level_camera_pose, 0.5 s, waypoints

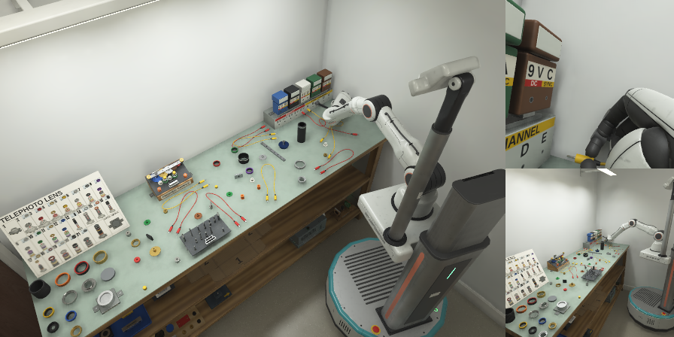R 448 1258 1758, 4 69 72, 68 -55 49, 0, tips 25 53 155, 26 79 157, 10 64 89, -14 61 79, -31 60 72. Base. Camera 2110, -5 72 69, 100 7 0
R612815689504569572568445549000t500500500i500500500m500500500r500500500l500500500 B500500500

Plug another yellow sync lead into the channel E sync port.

R612816689504570572568446549000t500505497i501494497l501499501 B500501500
